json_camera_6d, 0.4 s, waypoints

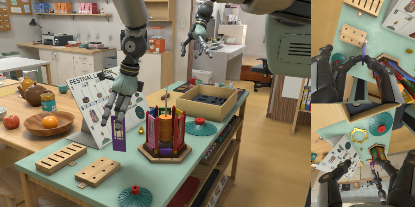R 168 -241 1240, -33 94 -7, 75 22 -63, 59, tips 0 -39 145, 23 102 130, 0 37 146, -23 102 129. L -117 40 835, -23 92 33, 22 -28 93, 0, tips 0 9 144, 23 -79 145, 0 -7 146, -23 -77 145. Base. Camera 1310, 1 -94 -33
{"right": {"position": [0.168, -0.241, 1.240], "rotation": [0.573, 0.261, 0.777, 0.749, 0.218, -0.625], "gripper": 0.059, "thumb": [0.000, -0.039, 0.145], "index": [0.023, 0.102, 0.130], "middle": [0.000, 0.037, 0.146], "ring": [-0.023, 0.102, 0.129]}, "left": {"position": [-0.117, 0.040, 0.835], "rotation": [-0.949, -0.287, 0.132, 0.216, -0.284, 0.934], "gripper": 0.000, "thumb": [0.000, 0.009, 0.144], "index": [0.023, -0.079, 0.145], "middle": [0.000, -0.007, 0.146], "ring": [-0.023, -0.077, 0.145]}, "base": [0.000, 0.000, 0.000]}

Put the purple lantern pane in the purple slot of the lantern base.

{"right": {"position": [0.168, -0.241, 1.240], "rotation": [0.569, 0.258, 0.781, 0.750, 0.226, -0.621], "gripper": 0.059, "thumb": [0.000, -0.039, 0.145], "index": [0.023, 0.102, 0.130], "middle": [0.000, 0.037, 0.146], "ring": [-0.023, 0.102, 0.130]}, "left": {"position": [-0.008, 0.042, 0.836], "rotation": [-0.971, -0.238, -0.006, 0.061, -0.276, 0.959], "gripper": 0.000, "thumb": [0.000, -0.008, 0.136], "index": [0.023, -0.078, 0.145], "middle": [0.000, 0.019, 0.131], "ring": [-0.023, -0.078, 0.145]}, "base": [0.000, 0.000, 0.000]}
